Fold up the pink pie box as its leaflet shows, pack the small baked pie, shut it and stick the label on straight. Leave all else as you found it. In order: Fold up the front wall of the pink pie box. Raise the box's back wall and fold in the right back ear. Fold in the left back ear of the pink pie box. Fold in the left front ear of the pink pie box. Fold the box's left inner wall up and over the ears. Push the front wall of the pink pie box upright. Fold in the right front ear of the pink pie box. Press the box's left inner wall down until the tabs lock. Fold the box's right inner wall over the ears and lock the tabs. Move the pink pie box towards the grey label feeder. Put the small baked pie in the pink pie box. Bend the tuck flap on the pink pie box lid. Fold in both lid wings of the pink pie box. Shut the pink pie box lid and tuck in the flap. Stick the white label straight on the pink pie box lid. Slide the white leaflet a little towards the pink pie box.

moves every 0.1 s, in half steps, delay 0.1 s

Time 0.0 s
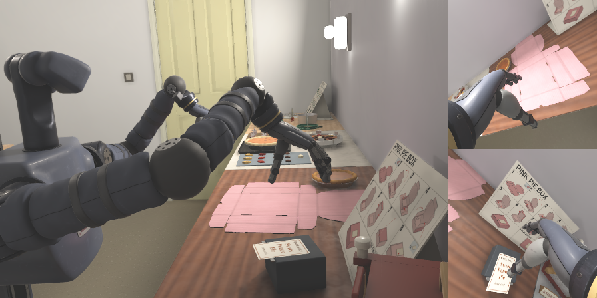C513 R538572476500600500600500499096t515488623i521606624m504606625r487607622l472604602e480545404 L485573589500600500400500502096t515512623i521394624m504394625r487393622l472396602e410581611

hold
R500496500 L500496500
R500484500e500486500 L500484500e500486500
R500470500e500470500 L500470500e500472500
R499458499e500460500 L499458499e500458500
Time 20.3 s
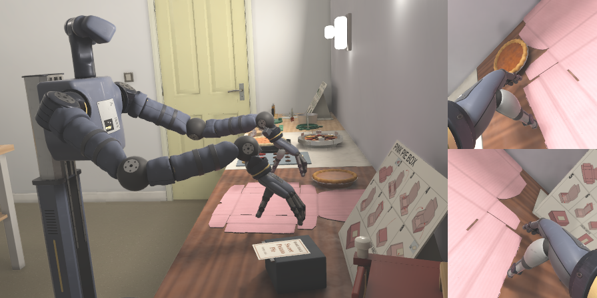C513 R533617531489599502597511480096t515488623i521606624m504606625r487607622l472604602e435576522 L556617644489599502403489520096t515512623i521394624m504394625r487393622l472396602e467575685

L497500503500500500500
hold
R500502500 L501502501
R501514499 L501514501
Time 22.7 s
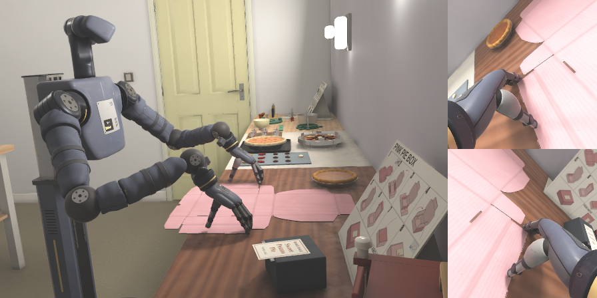C513 R494624536492600502598508484096t515488623i521606624m504606625r487607622l472604602e404590506 L512624651492600501402491516096t515512623i521394624m504394625r487393622l472396602e441590713

R483506503 L480506504
hold
Lm499505501
R497504503502498504500 L497502500t500497501i500503501m499507501r500503500l500502501
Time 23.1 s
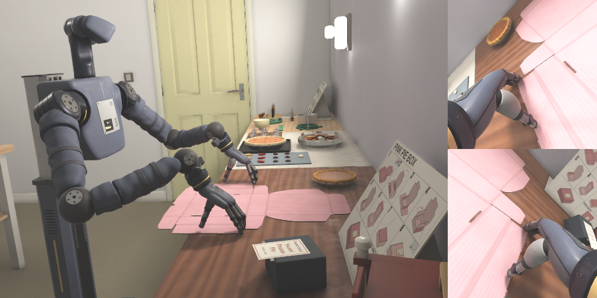C513 R491624537491600501598509485096t515488623i521606624m504605625r487607622l472604602e400590504 L509624651491600502402491515096t515512623i521394624m505394625r487393622l472396602e438590715

R498482511501492501500m500497501 L490472499499500501500t500489501i500511501m499513500r500512500l500509504
R498458523501484501500 L481438494497502497500t500489501i500511501m500512500r500512500
R500458535501476499500m500502499 L458436480495508487500t500488500i500512500m500511500r500512500
R499480545501468499500m500504499 L435460467492512479500t500489500i500511500m500512500r500512500l501507503
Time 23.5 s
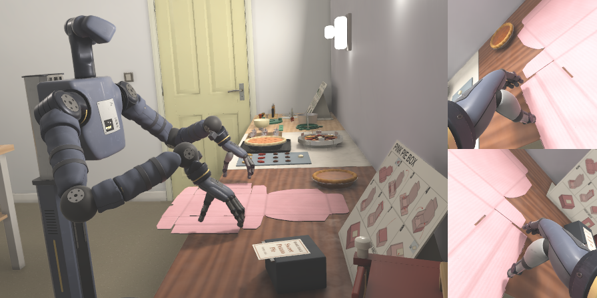C513 R491619540491600501599509493096t515488623i521606624m504602626r487607622l472604602e402589504 L506616650494600500402494517080t515501624i521406626m504407625r488405622l472404606e438589717

R500494550501464499500 L425480460488516475500t500488500i500511500m500510500r500512500l501512503e454506531
R500498550501464499500e513494501 L425490457486516474500t500491500i500503500m500502500r500506500l500509502e449508529
R500500550503466497500 L425494457486516474500t500499500i500501500m500502500
R500500550503466497500 L423494459488516472500t500495500i500504500m500503500r500501500l500501500
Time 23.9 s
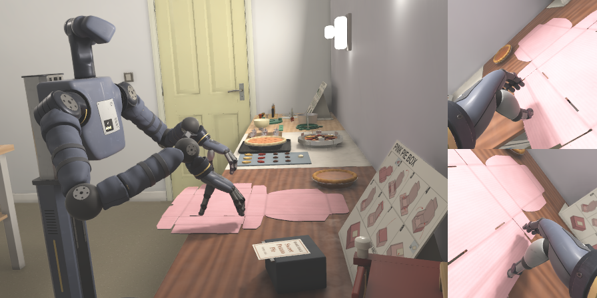C513 R491617551492600500598508520096t515488623i521606624m504606625r487607622l472604602e405588504 L490612641513599491405515528057t515488624i521416626m504416625r488417622l472415609e430590722

R499500551503466497500 L423496459486516474500t501483498i500511499m500506499
R500498550501466496500 L426498462485518475500t500499500i500501500m500501500
R501500540501472496500 L441500470485516475500i500498500
R500500530501478499500 L455500478483512474500i500496500m500498500
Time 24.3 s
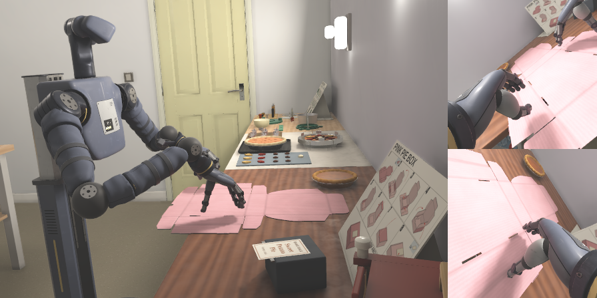C513 R491617562495600499590505544096t515488623i521606624m504606625r487607622l472604602e408588506 L475611632530593478414536537046t515482624i521421625m504420625r488418622l472416609e415593726

R499500524501482499500 L460500482482512472500
R501500525501482499500 L460502482483510474500
R500500535501476499500 L450502475488508475500e421510494
R499500545501470499500 L436502466493508475500e414520478
